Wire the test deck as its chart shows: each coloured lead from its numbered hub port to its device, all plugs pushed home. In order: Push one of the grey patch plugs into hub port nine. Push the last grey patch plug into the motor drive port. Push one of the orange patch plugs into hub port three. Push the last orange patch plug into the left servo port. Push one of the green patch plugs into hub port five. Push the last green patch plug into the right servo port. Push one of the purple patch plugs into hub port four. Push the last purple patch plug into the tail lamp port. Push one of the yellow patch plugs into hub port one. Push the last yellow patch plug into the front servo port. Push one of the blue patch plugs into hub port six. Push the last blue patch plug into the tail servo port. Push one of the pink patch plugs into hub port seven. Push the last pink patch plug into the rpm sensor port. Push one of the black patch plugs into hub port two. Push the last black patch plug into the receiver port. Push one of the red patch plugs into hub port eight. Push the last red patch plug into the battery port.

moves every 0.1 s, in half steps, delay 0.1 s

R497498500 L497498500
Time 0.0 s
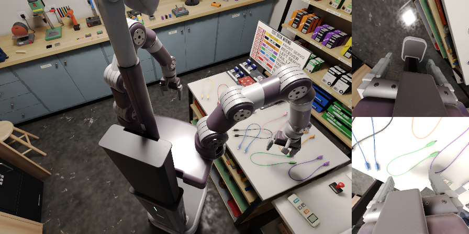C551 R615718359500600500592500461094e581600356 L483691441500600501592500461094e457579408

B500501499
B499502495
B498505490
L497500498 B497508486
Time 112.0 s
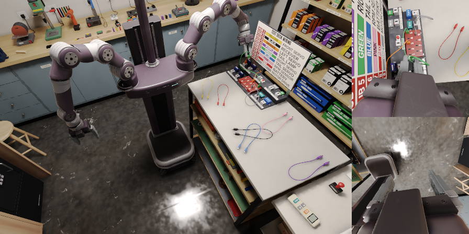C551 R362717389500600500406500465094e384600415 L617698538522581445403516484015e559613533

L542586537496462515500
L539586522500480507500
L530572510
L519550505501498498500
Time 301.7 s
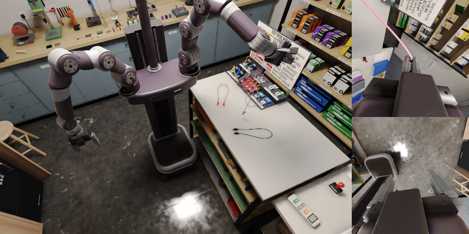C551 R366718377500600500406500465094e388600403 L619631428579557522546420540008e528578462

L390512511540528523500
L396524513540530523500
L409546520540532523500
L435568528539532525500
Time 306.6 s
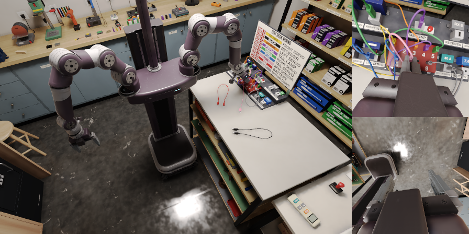C551 R366718377500600500406500465094e388600404 L615731511556580521536500407008e563619493

hold
hold
L499502502
L499508502500498500500
L500512500
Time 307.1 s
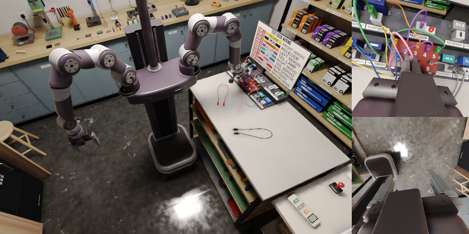C551 R366718377500600500406500465094e388600404 L615731511556580522536500407008e563619493

L500514500
L500514500
L500514500
L500514500
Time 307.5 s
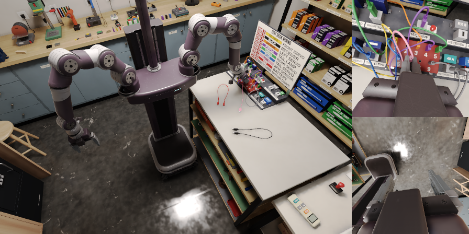C551 R366718377500600500406500465094e388600404 L615732511556580522537500407008e564621493

L500516500
L500518500
hold
L500512500
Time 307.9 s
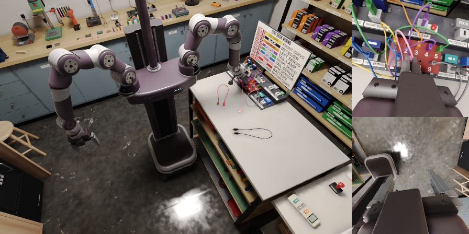C551 R366718377500600500406500465094e388600404 L615734511556580522537500407008e564622493

L500514500
L500518500
hold
hold
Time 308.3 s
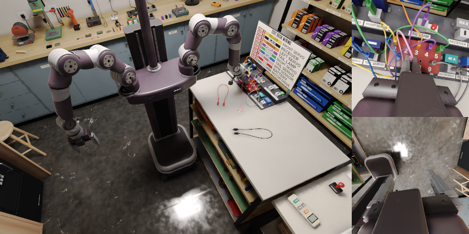C551 R366718377500600500406500465094e388600404 L615734511557579523537500407008e565622493

L500520500
hold
hold
hold
L500514500
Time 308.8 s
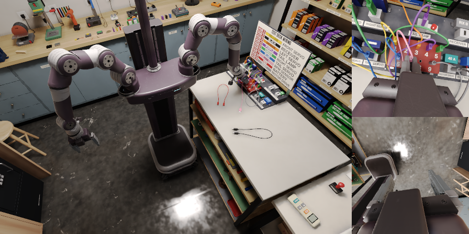C551 R366718377500600500406500465094e388600404 L615734511557579523537500407008e565622493

L502502501
L502494501
L500496500
L500498500
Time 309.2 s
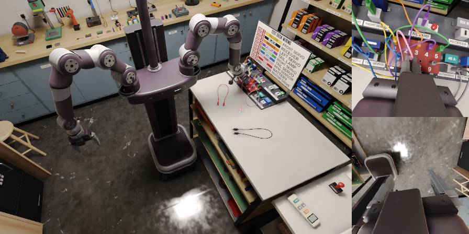C551 R366717377500600500406500465094e388600404 L615734511555581522537500407008e564621493

hold
hold
hold
L500498500500500500510
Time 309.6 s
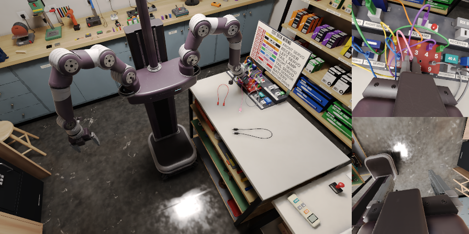C551 R366717377500600500406500465094e388600404 L615734511555580522537500407008e564621493

L500498500500500500508
hold
hold
hold
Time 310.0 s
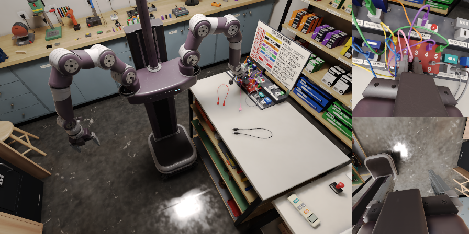C551 R366718377500600500406500465094e388600404 L615733511555580522537500407016e564621493

hold
L496492499
L488472496
L476450489
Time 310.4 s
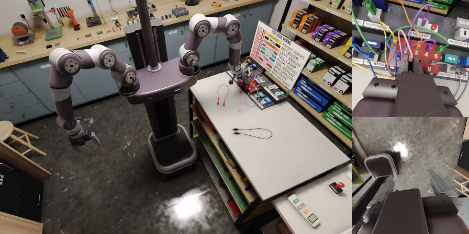C551 R366717377500600500406500465094e388600404 L615733511555580522537500407016e564620493

L463426482
L457414467499504502500
L460416447499510504500
L467428429498518509500
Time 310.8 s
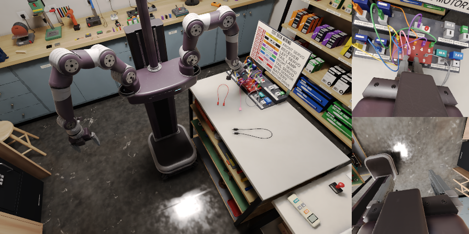C551 R366717377500600500406500465094e388600404 L608718507555581521535500406016e554607489

L475442415497530513500
L481452407498540516500
L485460405499544517500
L486464403500548520500
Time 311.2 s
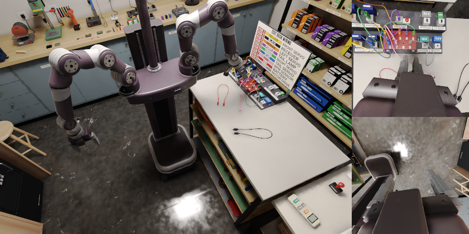C551 R366718377500600500406500465094e388600404 L602705489552585510516502401016e543593482

L488468405500550520500
L489468403500552520500
L489466400503552520500
L488466397504550518500
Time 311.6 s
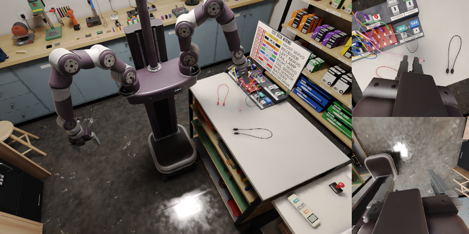C551 R366718377500600500406500465094e388600404 L599698470540591494480503402016e538588477

L488468397502548517500
L489470400502544517500
L488472410503534512500
L491476427501524508500
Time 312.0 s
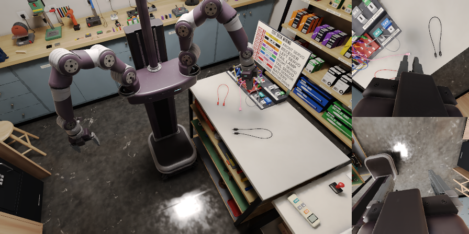C551 R366718377500600500406500465094e388600404 L597691448525596487448502415016e538586471

L493482447499516504500
L496490466499510504500
hold
L500498497
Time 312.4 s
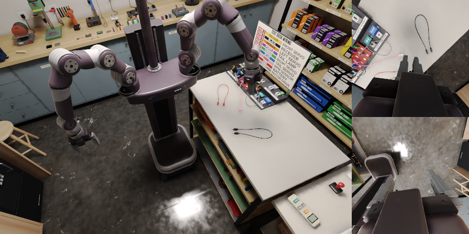C551 R366718377500600500406500465094e388600404 L595687436519597485437501422016e539586467

hold
hold
L499508512506510495530
L499518522516522492500
